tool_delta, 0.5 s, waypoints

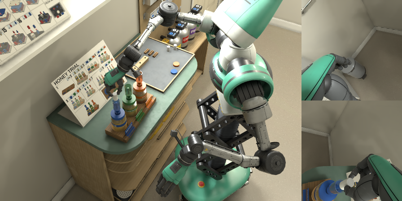R -174 993 934, -1 100 0, -93 -1 -38, 8, tips 15 31 124, 15 63 126, 6 45 62, -10 43 56, -22 42 51. L 71 1113 550, 1 100 -1, 79 0 61, 96, tips 15 12 123, 21 -106 124, 4 -106 125, -12 -107 122, -28 -104 102. Base. Camera 2083, 0 74 67, 100 1 0

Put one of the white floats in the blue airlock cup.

R501499516497501500492t501512497i502488497m500500500r500500500l501499501 L500500500 B500500500
